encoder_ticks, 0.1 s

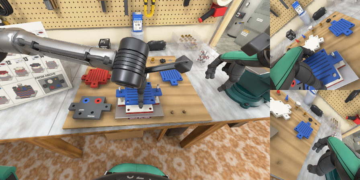R joints 139 90 -117 139 -102 74 -136, 389 -260 145, 0 0 -100, 99 12 0, 46, tips 15 16 125, 24 77 125, 6 77 126, -10 40 66, -21 39 60. L joints 106 31 -92 133 63 -95 110, 366 5 104, 3 -7 -100, -99 -13 -2, 96, tips 15 13 123, 21 -104 125, 4 -104 125, -12 -104 122, -28 -99 105. Torso joints 290. Base. Head 3 44. Camera 116 4 393, 66 4 -75, 5 -100 0
3625,3078,721,3629,889,2895,501,46,15,16,125,24,77,125,6,77,126,-10,40,66,-21,39,60,3254,2403,1000,3564,2761,966,3299,96,15,13,123,21,-104,125,4,-104,125,-12,-104,122,-28,-99,105,290,0,0,2048,2083,2548

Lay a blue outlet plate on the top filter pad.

3625,3078,722,3628,890,2895,501,46,15,16,125,24,77,125,6,77,126,-10,41,66,-21,39,60,3240,2399,958,3568,2720,986,3321,87,15,3,126,21,-99,127,4,-103,126,-12,-102,122,-28,-99,105,290,0,0,2048,2083,2546
